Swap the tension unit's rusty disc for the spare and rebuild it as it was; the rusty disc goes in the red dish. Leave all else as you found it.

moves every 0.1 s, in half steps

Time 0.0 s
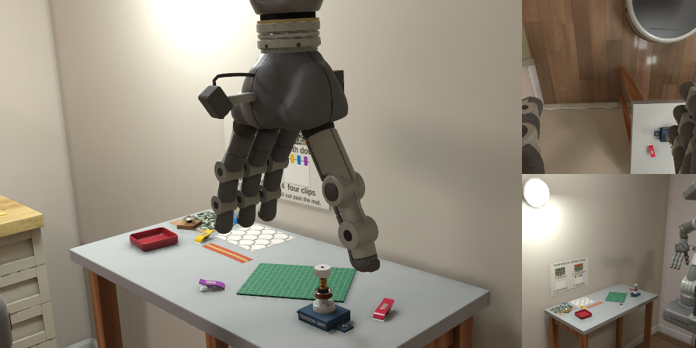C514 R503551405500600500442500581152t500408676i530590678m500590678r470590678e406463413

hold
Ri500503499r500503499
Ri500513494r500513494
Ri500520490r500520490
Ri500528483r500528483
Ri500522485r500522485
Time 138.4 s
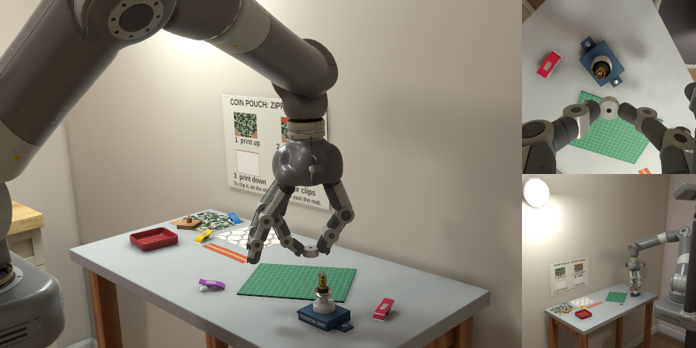C514 R515589497500600501400500491019t500478675i530596676m500520677r470595676e460489420

R517508454498462499500e498512473
R509510477497480501500
R503510492
R501508498
hold
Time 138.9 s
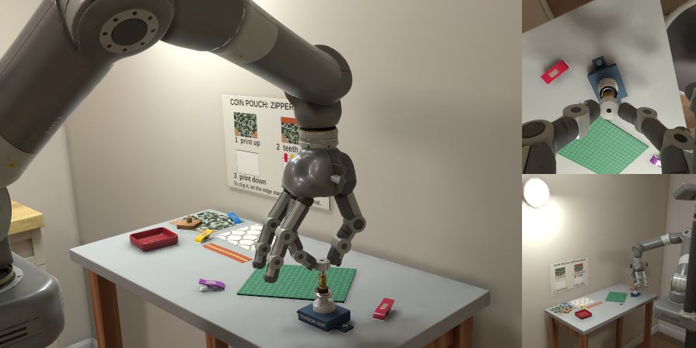C514 R518591490500600500404500472019t500478675i530596676m500520677r470595676e460491416

R499500502
hold
hold
hold
R502502501
R502504501
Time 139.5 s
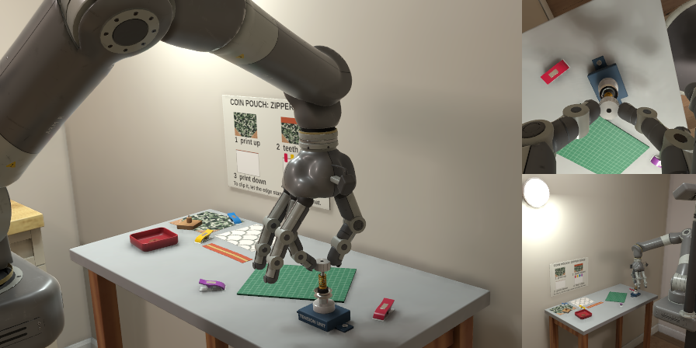C514 R518591490500600500404500473019t500478675i530596676m500520677r470595676e460491416

R502504501
R500504500
R500506500
R500506500
R500504500
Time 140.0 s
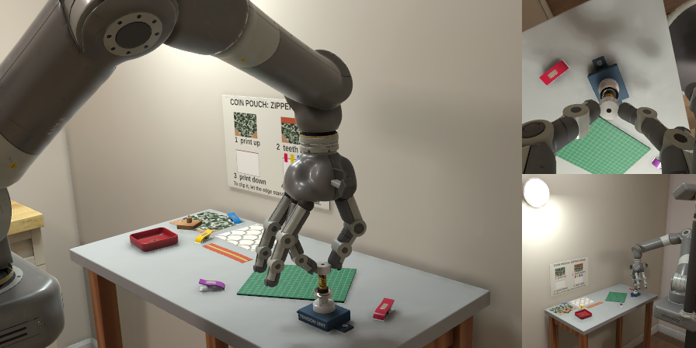C514 R518593491500600500404500473019t500478675i530596676m500520677r470595676e461492416

hold
hold
R498500499500506500500
R498502499500546500500e479462534
R498502499500588500500e459426573
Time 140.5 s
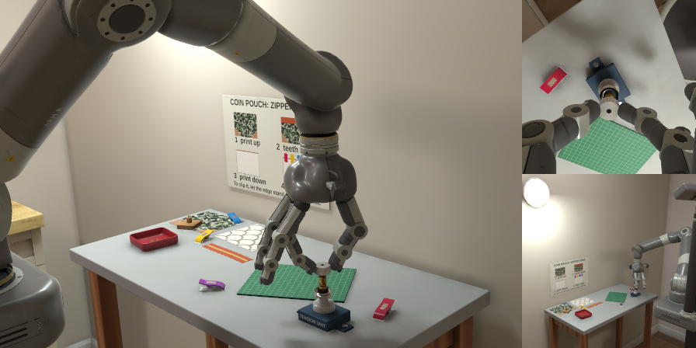C514 R518593491500600500401500487019t500478675i530596676m500520677r470595676e459488419

R497500501498604499500e453422591
R498500499500604500500e463446576
R500500500500604500500
R500500500500604500500
R498500499500602500500
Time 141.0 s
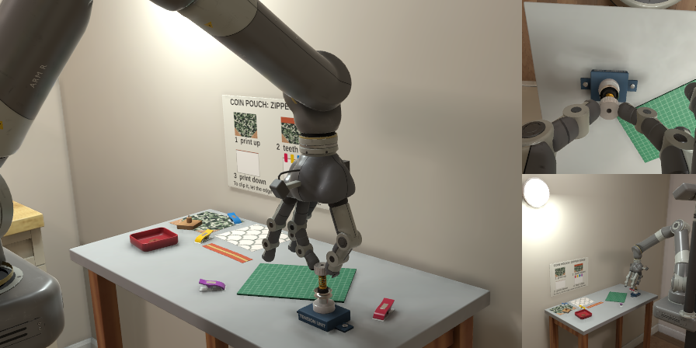C514 R518593491500600500436500577019t500478675i530596676m500520678r470595676e451475437

R498500499500602500500
R500500500500602500500
R500500500500602500500
R500500500500602500500e492492521
R499500502500602500500
